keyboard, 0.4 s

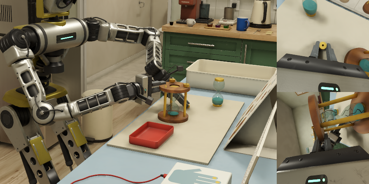R 111 512 1775, 79 0 62, 0 100 0, 12. L 224 625 1889, 69 70 -14, -20 0 -98, 23. Base. Camera 1451, 1 29 96, 100 -3 0

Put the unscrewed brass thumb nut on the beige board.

R> x12 L> r1 z17
